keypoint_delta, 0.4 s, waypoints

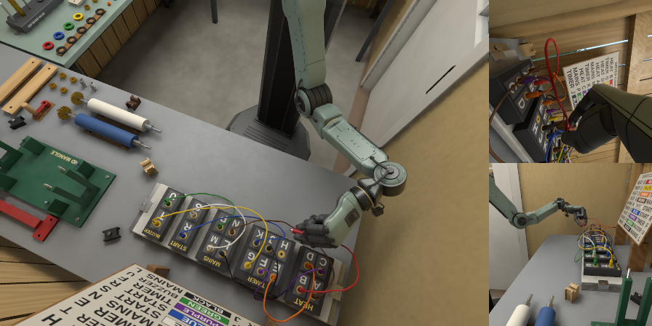R 171 701 108, -75 66 2, -35 -38 -85, 0, tips 19 43 149, 21 70 151, 8 53 78, -14 51 69. Base. Camera 852, 2 91 41, 100 -2 0

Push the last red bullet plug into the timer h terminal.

R466464496548541485549545483t502515495i502485495m500501498r500501498 B500500500
